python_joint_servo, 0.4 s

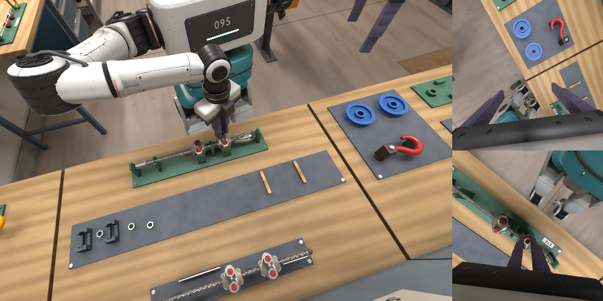R joints 111 33 -102 126 -76 80 -112, 327 -98 95, 0 0 -100, -37 93 0, 19. L joints 144 66 -105 110 -56 115 -70, 326 327 300, 0 0 -100, 88 -47 0, 128. Torso joints 341. Base. Camera 683 -216 646, -46 16 -87, 42 91 -5
right.servo_j([1.941, 0.574, -1.785, 2.191, -1.323, 1.391, -1.957])
right.gripper.move(0.019)
left.servo_j([2.520, 1.157, -1.833, 1.921, -0.980, 2.004, -1.215])
left.gripper.move(0.128)
torso.move(0.341)
base.move(0.000, 0.000, 0.000)

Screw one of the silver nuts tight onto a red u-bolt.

right.servo_j([1.998, 0.560, -1.840, 2.187, -1.291, 1.346, -1.256])
right.gripper.move(0.012)
left.servo_j([2.520, 1.156, -1.833, 1.920, -0.979, 2.005, -1.215])
